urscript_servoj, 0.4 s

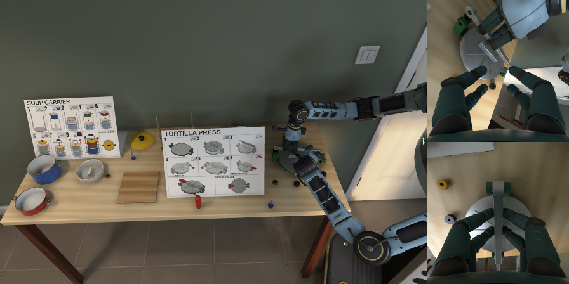R joints 47 15 -40 74 38 -102 107, 556 -140 93, 4 1 -100, 27 -96 0, 7, tips 19 -11 130, 19 12 130, -19 12 131, -19 -11 131. L joints 43 26 -51 92 85 -65 103, 478 -42 155, -1 -78 -62, -48 -54 69, 35, tips 19 26 131, 19 -26 131, -19 -26 131, -19 26 131. Torso joints 738. Base. Camera 534 838 1080, 26 -65 -71, -94 -33 -4
servoj([0.8241, 0.2663, -0.7007, 1.2956, 0.6673, -1.7788, 1.8741]) # right
rq_move(239) # right
set_thumb([0.019, -0.011, 0.130]) # right
set_index([0.019, 0.012, 0.130]) # right
set_middle([-0.019, 0.012, 0.131]) # right
set_ring([-0.019, -0.011, 0.131]) # right
servoj([0.7479, 0.4573, -0.8953, 1.6132, 1.4893, -1.1262, 1.7959]) # left
rq_move(175) # left
set_thumb([0.019, 0.026, 0.131]) # left
set_index([0.019, -0.026, 0.131]) # left
set_middle([-0.019, -0.026, 0.131]) # left
set_ring([-0.019, 0.026, 0.131]) # left
set_torso([0.738])
set_base([0.000, 0.000, 0.0000])

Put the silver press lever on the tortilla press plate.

servoj([0.8625, 0.2316, -0.7079, 1.2044, 0.6765, -1.8012, 1.8524]) # right
rq_move(255) # right
set_thumb([0.019, 0.015, 0.115]) # right
set_index([0.019, -0.026, 0.103]) # right
set_middle([-0.019, -0.026, 0.103]) # right
set_ring([-0.019, 0.026, 0.103]) # right
servoj([0.7475, 0.4578, -0.8953, 1.6140, 1.4892, -1.1259, 1.7959]) # left
set_thumb([0.019, 0.026, 0.130]) # left
set_base([0.000, 0.000, 0.0001])
